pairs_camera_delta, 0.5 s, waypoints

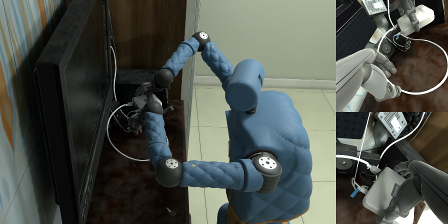R -103 -41 1902, -12 82 57, -49 -55 68, 96, tips 17 -12 122, 30 112 119, 6 111 123, -18 111 119. L -109 92 1723, 1 79 61, 65 46 -61, 33, tips 17 -22 123, 26 -71 125, 6 -71 124, -13 -40 67. Camera 1988, 3 -82 -57

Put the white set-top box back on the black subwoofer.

R: position x=-5 y=-93 z=+40 rotation rx=+0.0 ry=+7.7 rz=+5.2 grip=-4 thumb thumb_x=+0 thumb_y=+40 thumb_z=+2 index index_x=-1 index_y=-24 index_z=+5 middle middle_x=+0 middle_y=-21 middle_z=+3 ring ring_x=+1 ring_y=-12 ring_z=+3 | L: position x=+0 y=+0 z=+0 grip=+1 thumb thumb_x=+0 thumb_y=+0 thumb_z=+0 index index_x=+0 index_y=+0 index_z=+0 middle middle_x=+0 middle_y=+0 middle_z=+0 ring ring_x=+0 ring_y=+0 ring_z=+1
